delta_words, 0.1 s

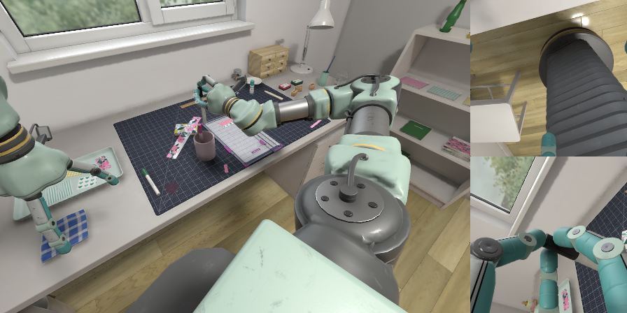R -110 305 620, -65 3 76, 2 100 -2, 11, tips 0 -12 146, 12 7 147, -12 8 147. L -317 344 206, 0 100 0, 62 0 78, 142, tips 0 82 147, 71 -41 147, -71 -41 147. Camera 612, 0 71 71, 100 0 0

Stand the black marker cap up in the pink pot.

R right 4 down 43 away 2 tipleft 1 close 11t500503499i489497495m510497496 L right 0 tipaway 0
